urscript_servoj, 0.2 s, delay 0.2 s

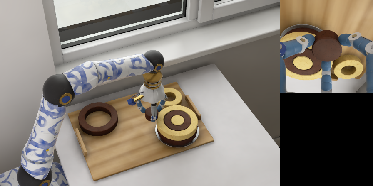R joints -9 19 -12 85 4 76 -66, 526 -4 111, 0 1 -100, 47 88 1, 44, tips 0 -29 146, 26 15 146, -26 15 146. Torso joints 435. Base. Camera -134 -906 1379, 39 57 -72, 82 -57 -1
servoj([-0.1500, 0.3302, -0.2128, 1.4822, 0.0773, 1.3332, -1.1555])
rq_move(177)
set_thumb([0.000, -0.029, 0.146])
set_index([0.026, 0.015, 0.146])
set_middle([-0.026, 0.015, 0.146])
set_torso([0.435])
set_base([0.000, 0.000, 0.0000])

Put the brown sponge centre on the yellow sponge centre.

servoj([-0.0435, 0.5704, -0.2617, 1.1025, 0.1466, 1.4796, -1.2775])
rq_move(203)
set_thumb([0.000, -0.024, 0.145])
set_index([0.019, 0.011, 0.143])
set_middle([-0.019, 0.011, 0.144])
